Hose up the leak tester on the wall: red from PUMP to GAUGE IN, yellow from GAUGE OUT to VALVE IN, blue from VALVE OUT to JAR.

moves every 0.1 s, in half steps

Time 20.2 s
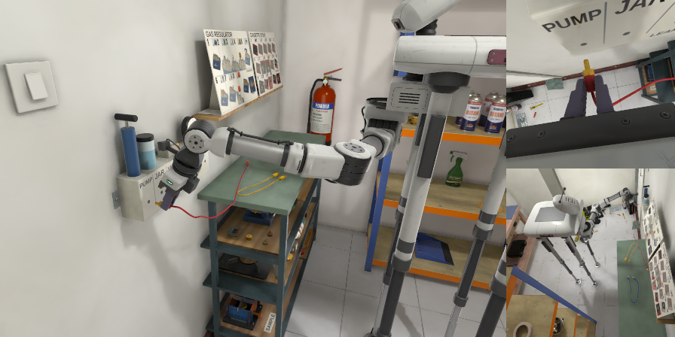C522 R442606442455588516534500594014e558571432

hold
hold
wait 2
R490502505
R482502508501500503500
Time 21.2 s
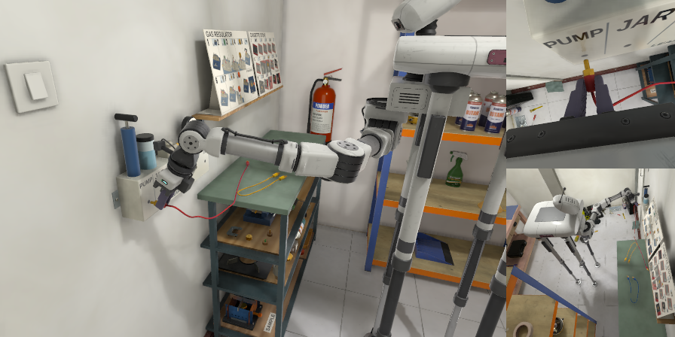C522 R439607444454587517534500594014e555571434

hold
R493498502501500498500
R486498503499500497500
R483500507
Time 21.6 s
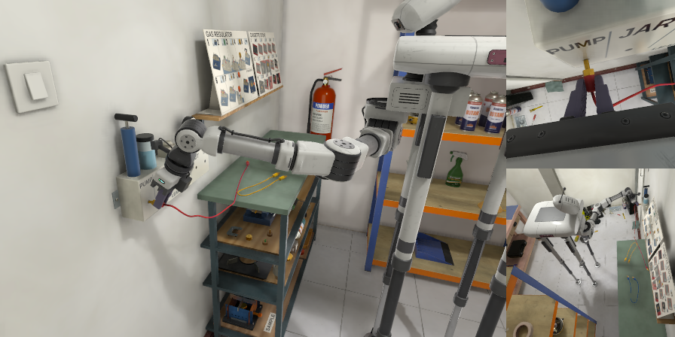C522 R437607444455588517534499594014e553570436

R485500505
hold
hold
hold
R488502504501500503500
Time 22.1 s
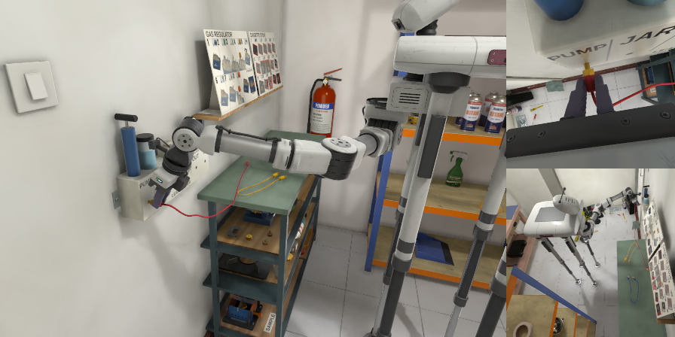C522 R436607445456588516534500594014e551570437

R483502507
R478502507501498504500
R476504508
R474504508
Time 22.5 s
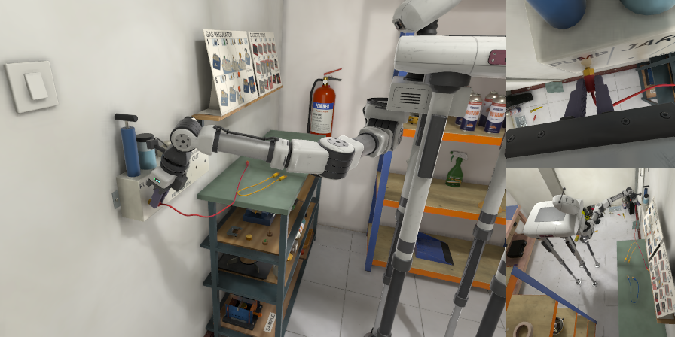C522 R434607445456588517534499594014e549570439

R476504508502500507500
R478504507
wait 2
R476504506
R476506508
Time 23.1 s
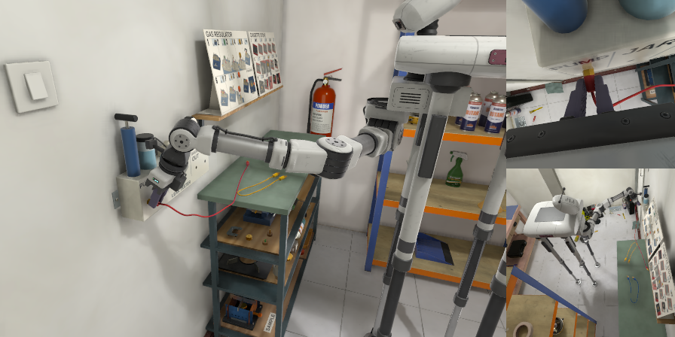C522 R434607446456588517535499594014e549571440

hold
hold
R486502503501498504500
R496500501499498502500
R500500500
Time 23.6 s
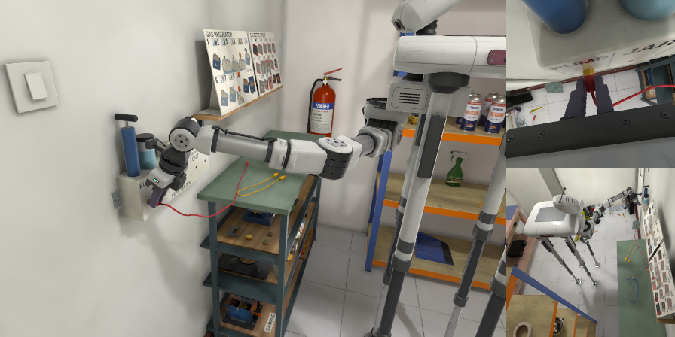C522 R434607446456588517534499594014e549570439

R503500499499500502500
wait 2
R503498499500500500517
hold
R503498499
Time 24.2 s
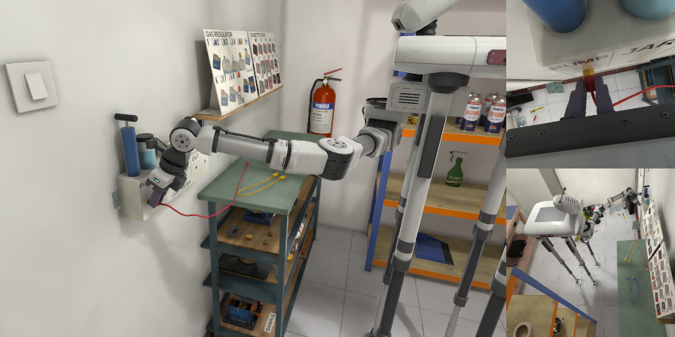C522 R434607446455588517534500594018e550571439

hold
hold
hold
R507488498501502498504
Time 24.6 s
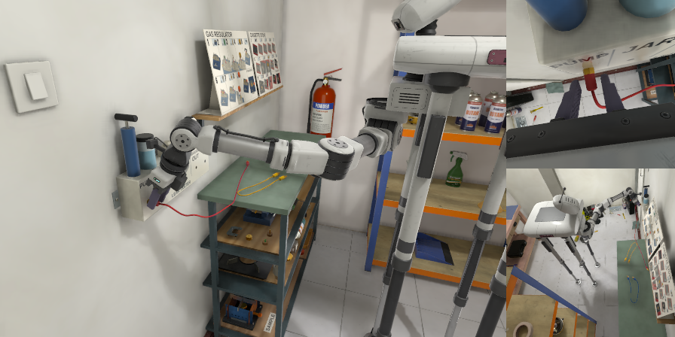C522 R434606445455588517534500594035e550571438

R523466495e515478488
R538458514500506500500e537474475
R553470549499514502500
R554490579500518500500
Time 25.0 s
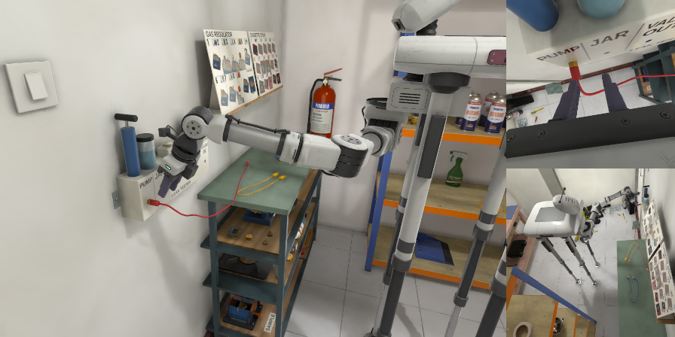C522 R443599452456588520540500591035e556567434

R550512592500518500500
R544522601500518500500e520514486
R544526603500516500500e514512490
R544526601500516500500e513512492
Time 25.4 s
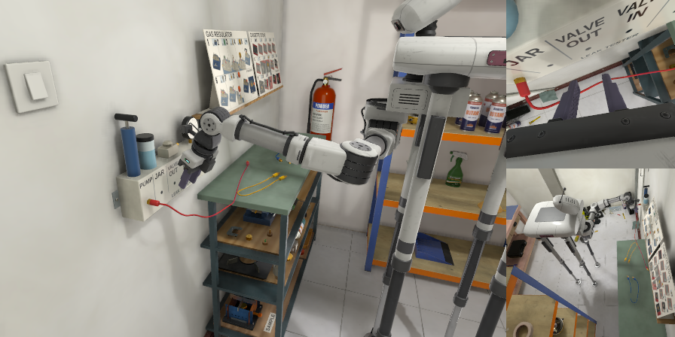C522 R453604472458588524551501586035e561570430

R544528601503516499500e506516496
R544526603503516499500e498516499
R544524603502516501500e497510501
R544528601500516500500e490512505
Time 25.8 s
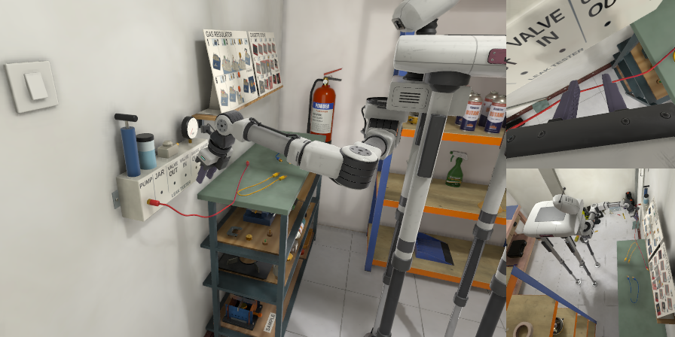C522 R461609491461587529559500580035e562573430

R543526600500516500500e482508508
R544524601500518500500e479508512
R545524599500516500500
R544524601502516501500
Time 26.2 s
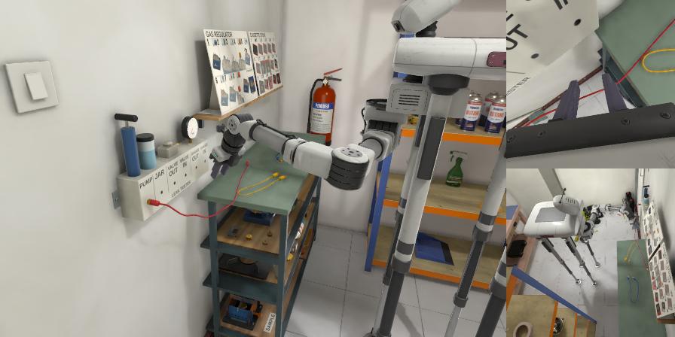C522 R471614513464587533568500573035e558575432

R544526603503516499500e468508523
R543526600501516498500e465506526
R543526598500516500500e461504531
R544526601500516500500e457510538
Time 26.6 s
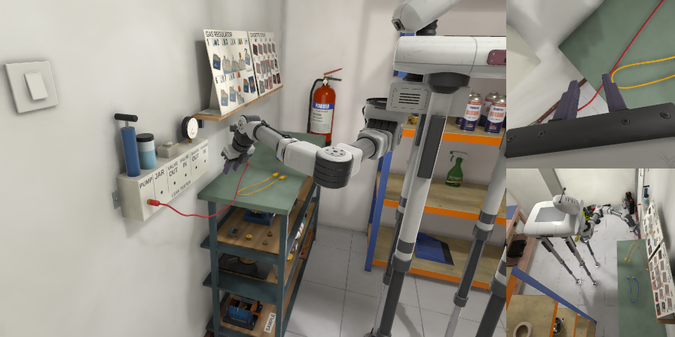C522 R481620537469587538577500563035e550576438

R544526601500516500500e456508539
R544524601502516501500e457510544
R543526598502516501500e455512550
R543524600500516500500e452514555
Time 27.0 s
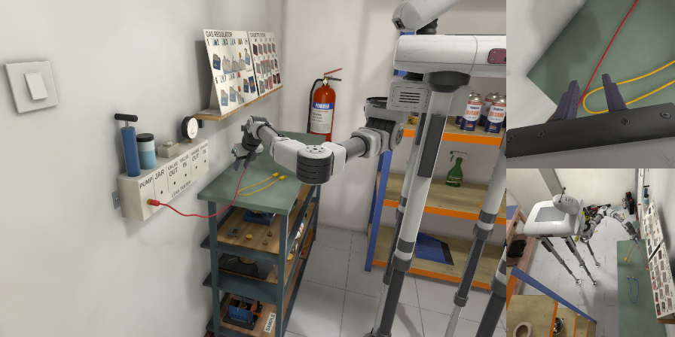C522 R490626558474587542584500554035e541578448

R544526601500516500500e452516563
R542524602500516500500e452512568
R540526602502516501500e454514575
R533524603502516501500e456512582
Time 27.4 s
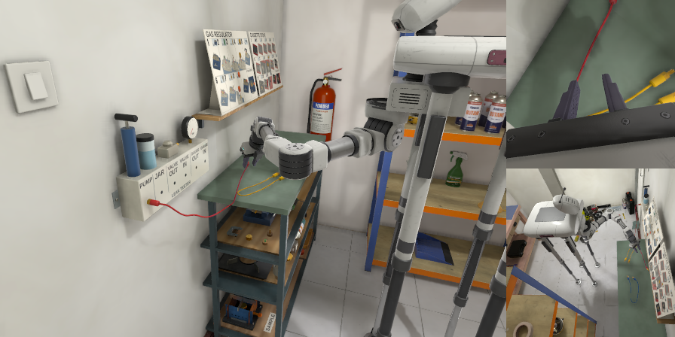C522 R498630577478587544589500545035e530581462

R526524605500516500500e458512587
R516524608500516500500e461512596
R509524610502516501500e467514597
R501524609502516501500e474514595
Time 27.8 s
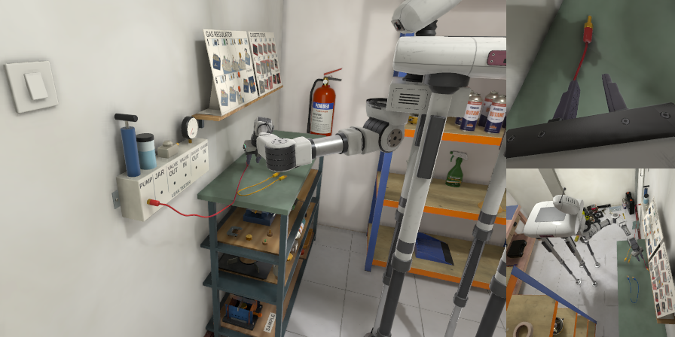C522 R503636603484587547595500532035e522584482

R494522606502516501500e480516601
R488518593500514500500e487510589
R487514572500510500500e493510572
R490508545502506501500e498506542
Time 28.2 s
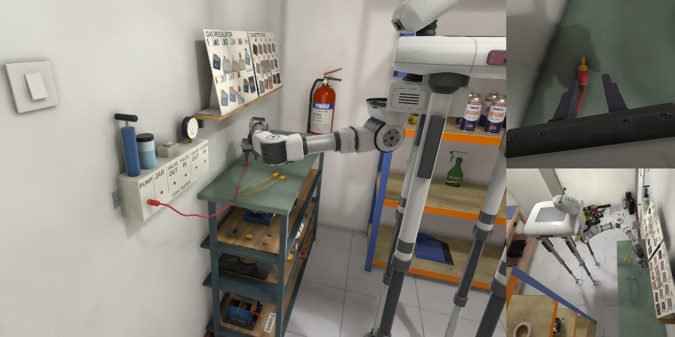C522 R501640621489587548597499524035e519586501

hold
R497500503
hold
hold
R487514502
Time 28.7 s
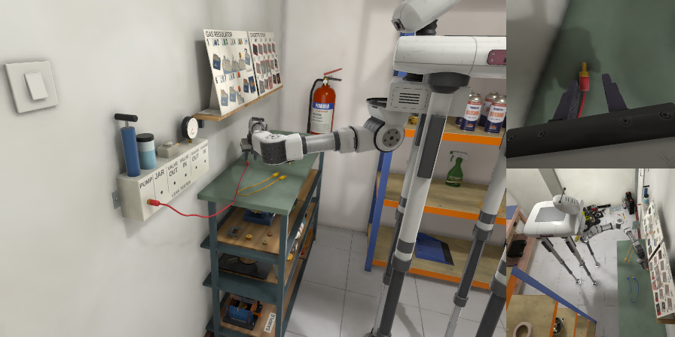C522 R500640622489587549597500523035e519587503

R475526506
R479532505
R491530501
R498518499
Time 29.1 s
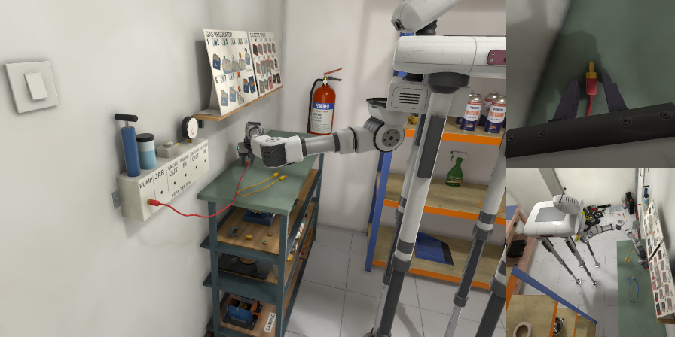C522 R496646623489587549597500523035e519590505

hold
hold
R500502500500500500465
hold
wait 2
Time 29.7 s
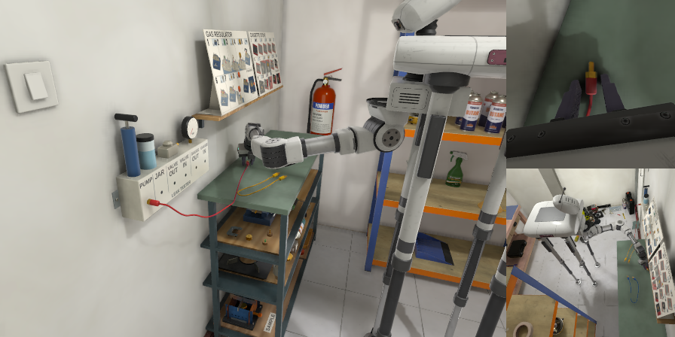C522 R496647623489586549597500523024e520590505

hold
hold
hold
hold
R505488498
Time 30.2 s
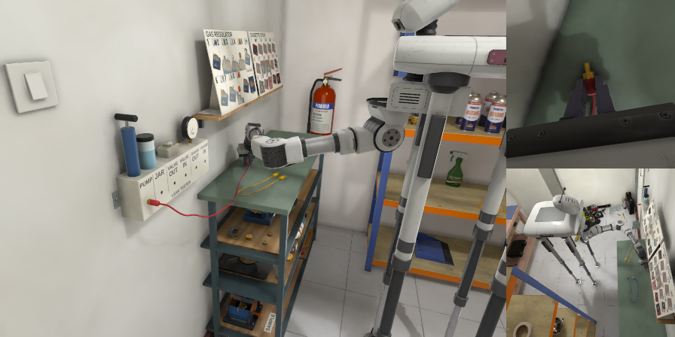C522 R497647623489586549597500523015e520590505

R517466493498496499500e496478494
R530444481500488500500e495464479
R543434462500480500500e496458463
R534442440500476500500e501466443
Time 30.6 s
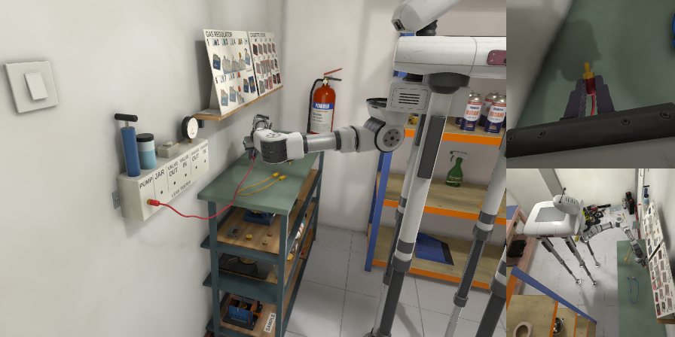C522 R504635617484587547594500533015e519584500

R505458417498474499500e507472428
R480468401498476499500e513480416
R474472395498476499500e520486409
R471472396500476500500e525486413
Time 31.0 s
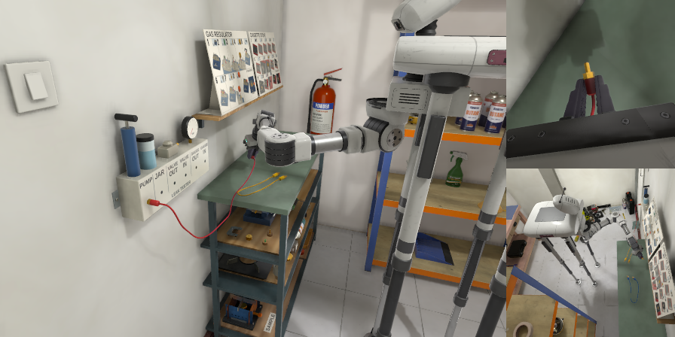C522 R500628596475587543587500550015e521580483

R471472396500476500500e529480413
R473472397499476497500
R473472397499476497500
R473472397498476499500e540482423
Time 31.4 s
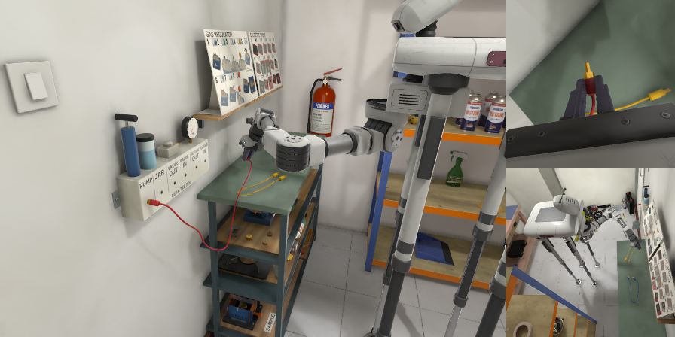C522 R494622574469587538577499564015e528577465

R473472397500476500500e544480426
R473472397500474500500
R471472396498474499500
R471472396498476499500e548488443
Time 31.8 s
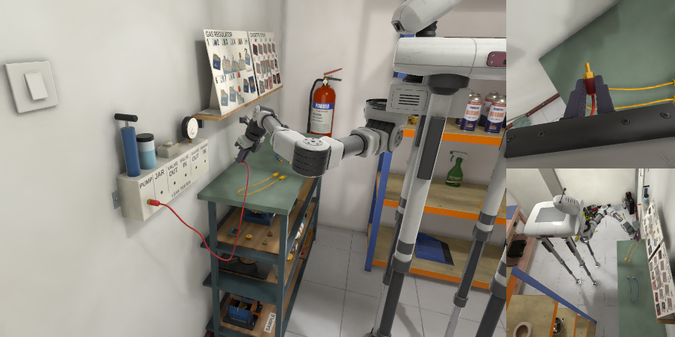C522 R488616552462587531563500577015e538574450

R473472397498476499500
R475472398500476500500e552486449
R473474397500476500500e554488451
R465472402500474500500e546484461
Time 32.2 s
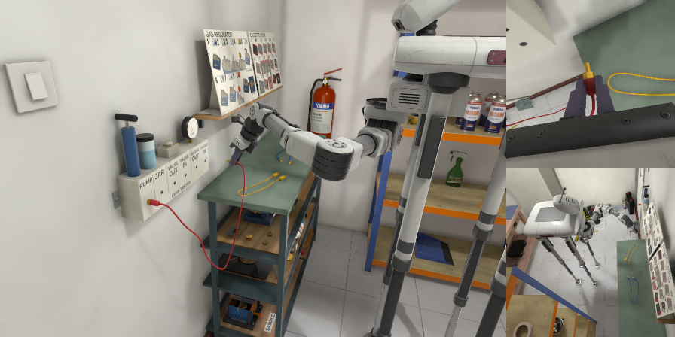C522 R482610530457587524549500587015e550571439

R453474411499472497500e526482480
R443478439498476499500e503484499
R442490477500484500500e482492515
R457498501500490500500e475492521
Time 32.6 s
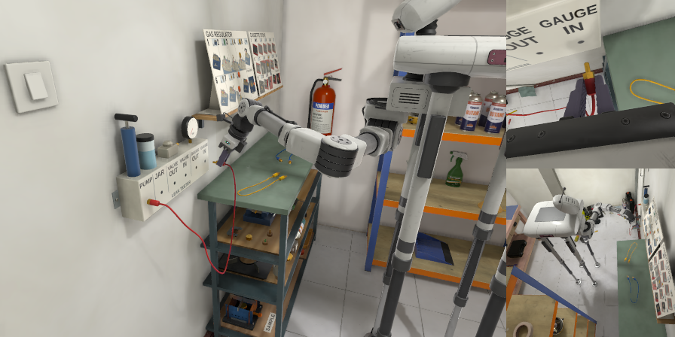C522 R472607520455588518536499593015e552568437

R479500505
hold
hold
hold
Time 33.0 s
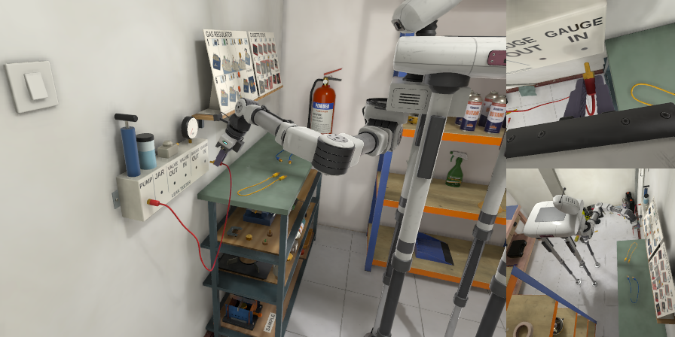C522 R470607521455588517534500594015e550568439

hold
R499500502
R492500504
R485500505
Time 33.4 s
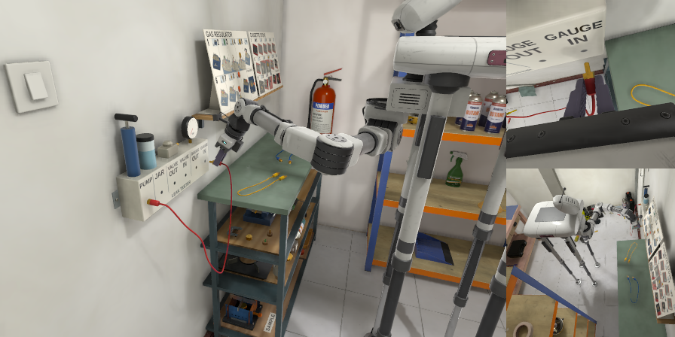C522 R469607521455588517534500594015e549568439

R481500506
R483500507
R485500505
R485500505
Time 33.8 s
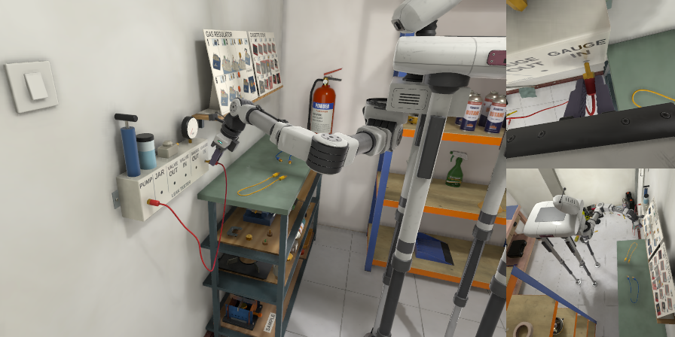C522 R465607522455588517534500594015e547568441

R485500505
R485500505
hold
hold
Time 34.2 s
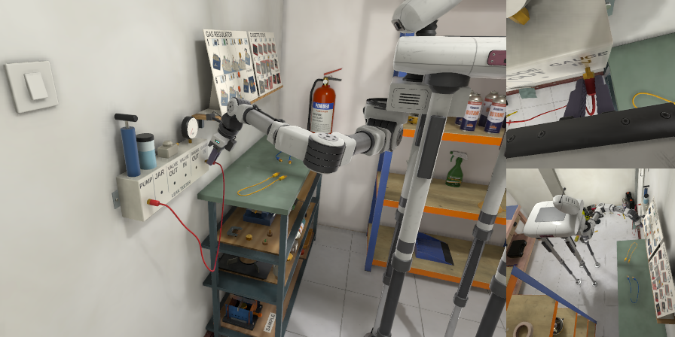C522 R463607523455588517534500594015e545568443

hold
hold
hold
R490500503501500503500
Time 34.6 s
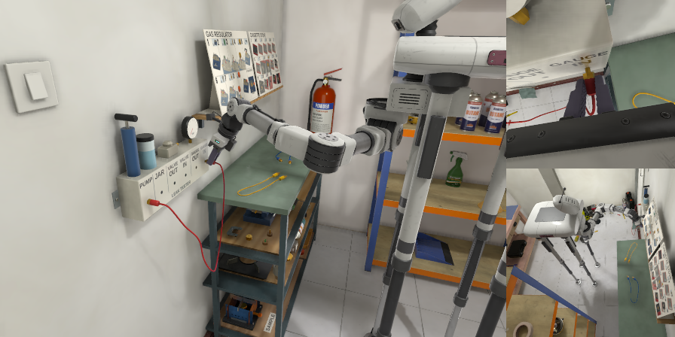C522 R463607523455588517534499594015e545568443

R483502505
R481502506
R476502506501500504500
R476504506
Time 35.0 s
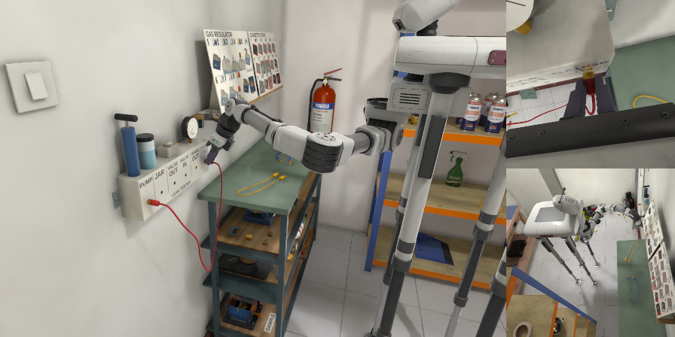C522 R461607524455588517535500594015e544569444

R478504507
R476504506
hold
R476504506502500507500
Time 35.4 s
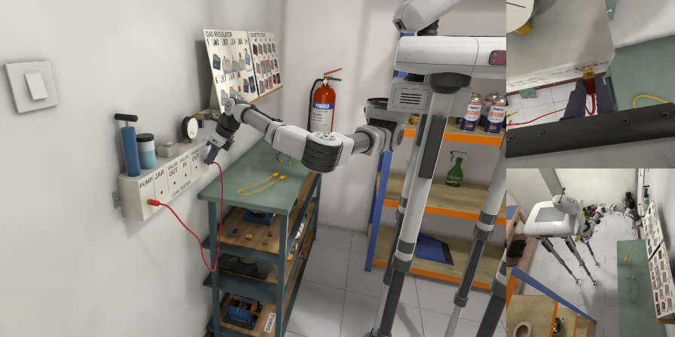C522 R461607524456588517534500594015e543569445

hold
hold
hold
R486502503502500505500e503496497
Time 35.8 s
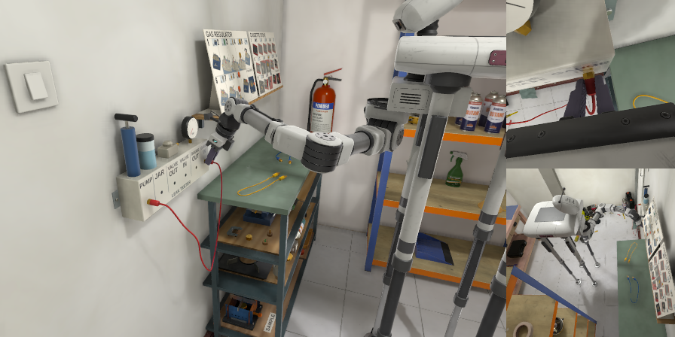C522 R461607524456588516534500594015e543569445

R496500501501500503500
R500500500
R503500499
hold
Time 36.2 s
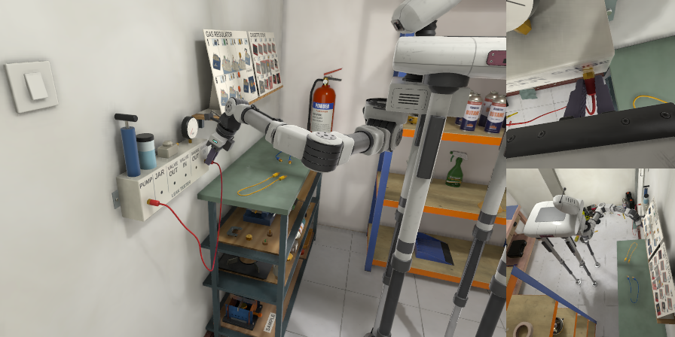C522 R461607524455588517534500594015e544568444

R503498499500500500500
hold
hold
R503498499500500500516
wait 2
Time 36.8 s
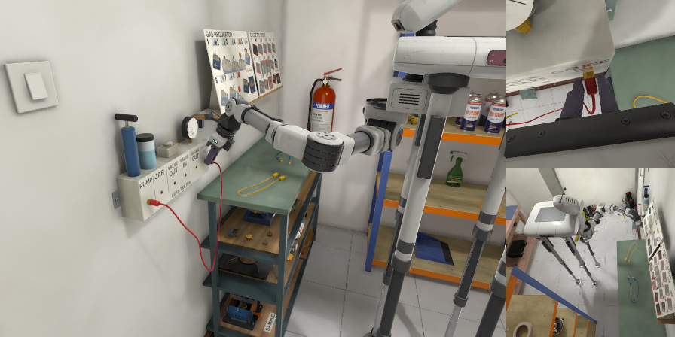C522 R462607524455588517534500594029e544568444

hold
hold
hold
R509488499500502500508
R523466495500506500500
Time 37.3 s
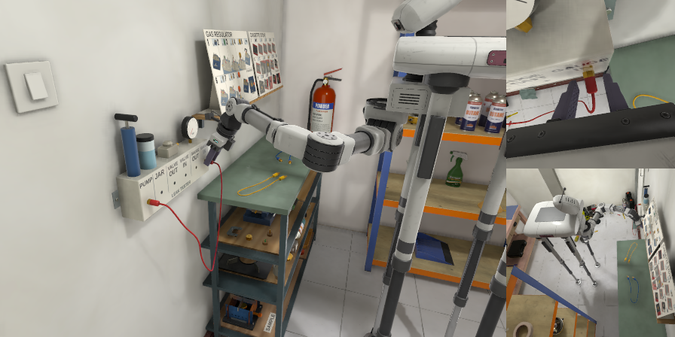C522 R462606524455588517535500594039e545567443

R539452499500516500500
R548456509500528500500
R554470526500536500500e516496486
R559484543500540500500e510502491
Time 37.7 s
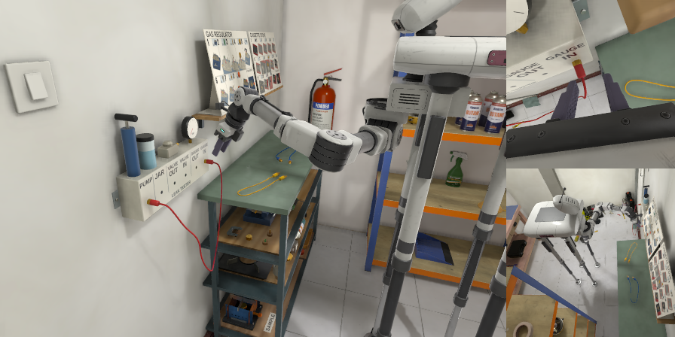C522 R472597526458587525551500586039e549566440

R562494552500540500500e500508500
R563500555500540500500e497512501
R563506555500540500500e495518502
R561512554500538500500e492520505
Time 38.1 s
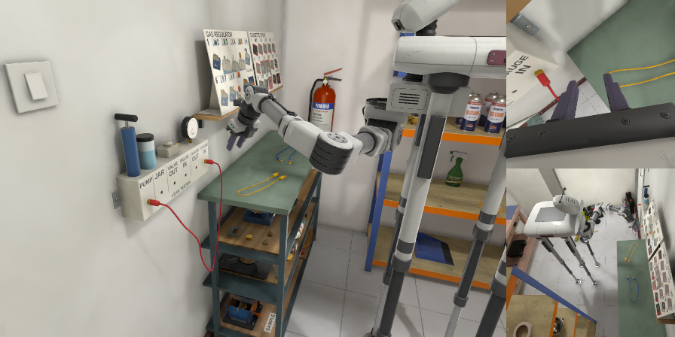C522 R485597537467587536574500567039e549568440

R558522553501538498500e488524509
R556528550503540499500e487528508
R555536548502540501500e488530509
R556544546500538500500
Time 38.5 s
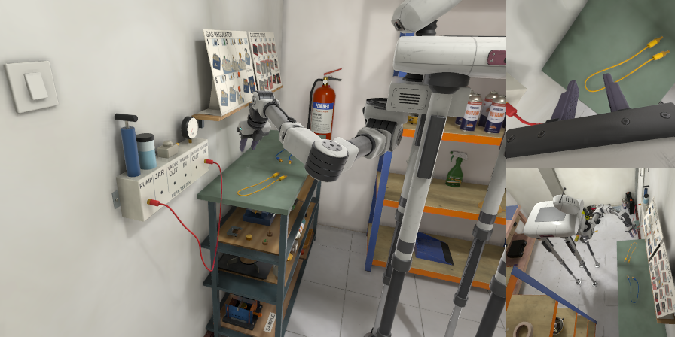C522 R496601546477587544588500547039e546573441

R553548547500538500500
R553548547500540500500
R552550544500540500500
R552550544501538498500e484534520
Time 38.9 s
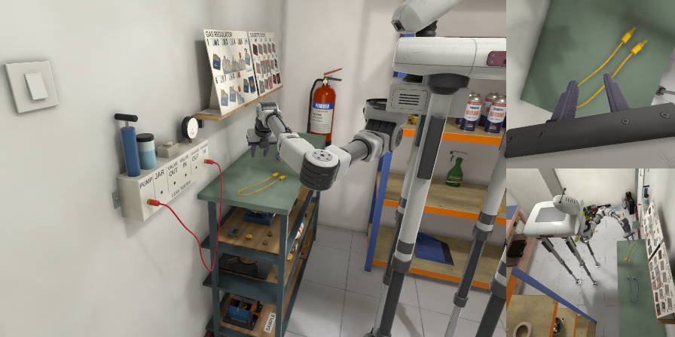C522 R509613557492587548599500516039e543582445

R552550544501538498500e484532522
R554550545500538500500e479526529
R554550545502538501500e480532533
R551548546502540501500e478532537
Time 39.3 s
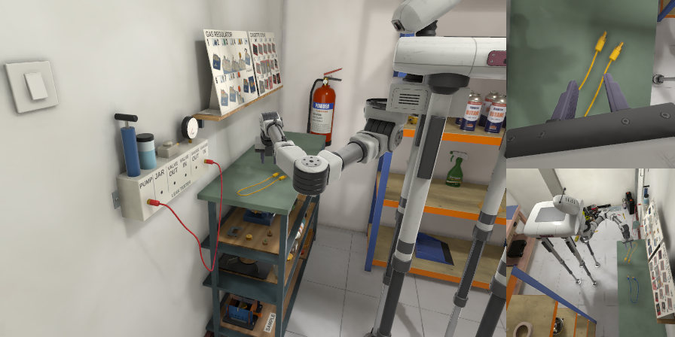C522 R520623567506587549599500488039e539588451

R552548544500540500500e476530542
R553550542500538500500e476526542
R546544538500534500500e479524541
R536534530500526500500e483518534
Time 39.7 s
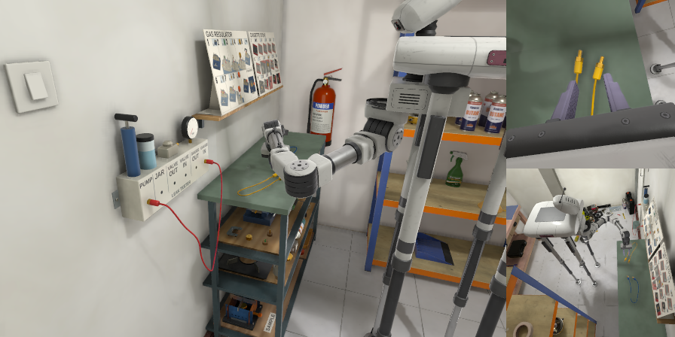C522 R531633576519587546592500461039e534594460

R523522519500516500500e490510522
R510510508500508500500
hold
R500500500
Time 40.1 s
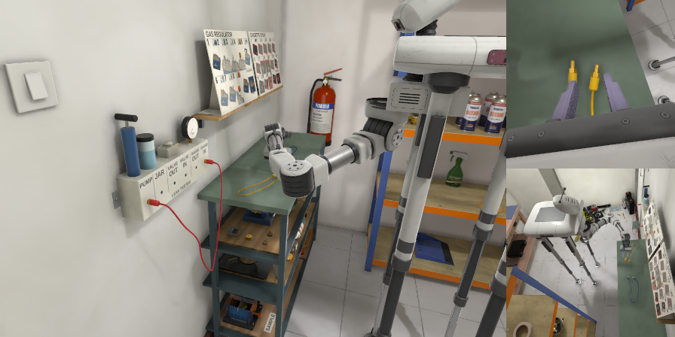C522 R534636578523587544589500454039e533595463

hold
R502508501500498500500
R504522501500496500500
R504534501501496498500
R501540503500496500500
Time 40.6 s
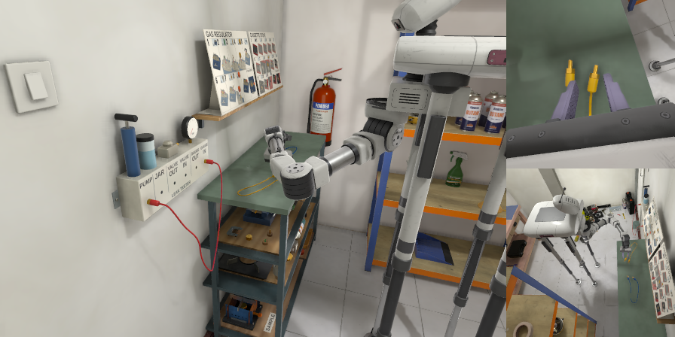C522 R535639579522587544589500455039e533598463

R500536500
R500528500500498500500
R500518500
R500508500
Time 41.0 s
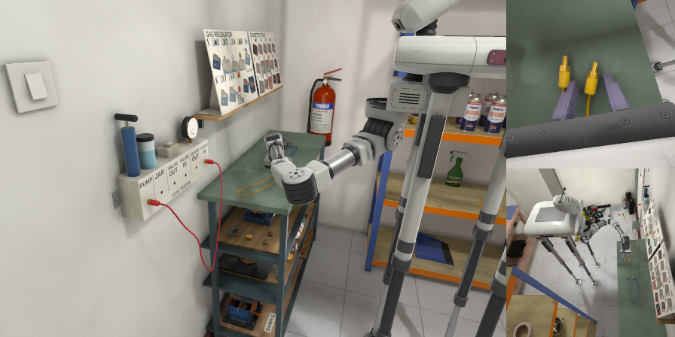C522 R535647579522587545590500457039e535601463

hold
hold
R500502500500500500461
hold
hold
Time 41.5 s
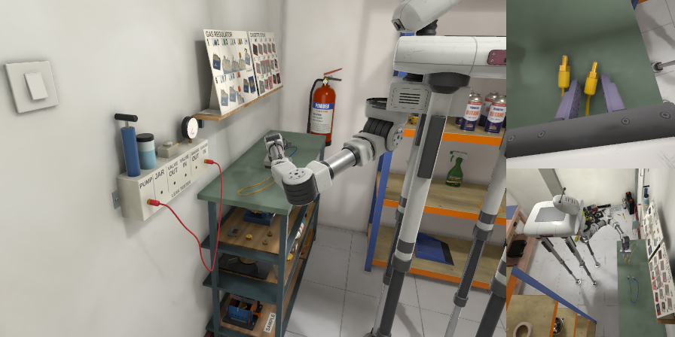C522 R535647579522586545590500457032e535601462

hold
hold
hold
R500488500500498500500e497488497
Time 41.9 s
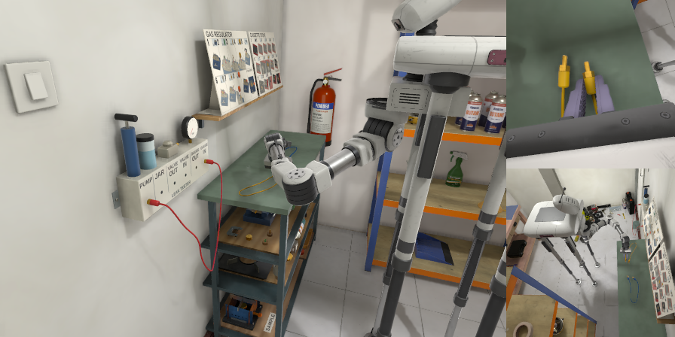C522 R535647579522587545590500457015e535601462

R497462497500492500500e496478494
R490440486500482500500e500466481
R480434467500470500500
R467440450500464500500
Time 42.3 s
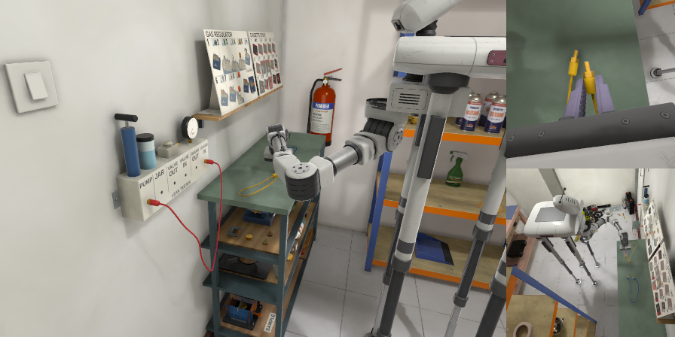C522 R532635574514587548596500472015e536595458

R457448436500462500500
R454452428498462499500
R454454428498462499500e544472442
R452454427500462500500e547472447
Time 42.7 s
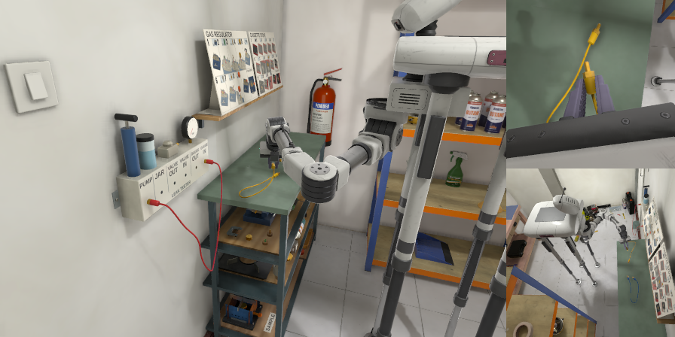C522 R522624559500587550600500500015e544590445

R452454425500462500500e548472449
R452454425498462499500e543472456
R452456427498462499500e542470460
R452454427500460500500
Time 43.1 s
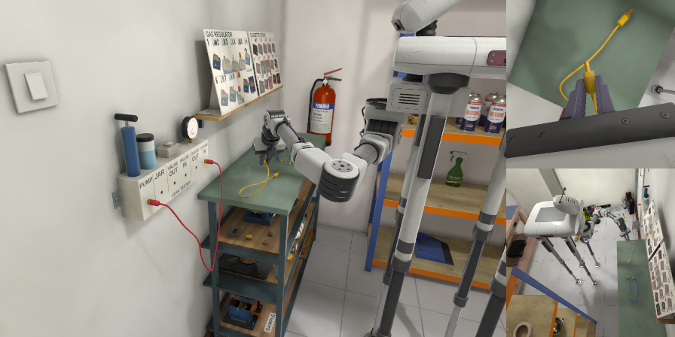C522 R512615544487587547596499528015e554584436

R452454425500460500500
R454456426498462499500
R452456427498462499500e532468477
R449462429498462499500e528468480
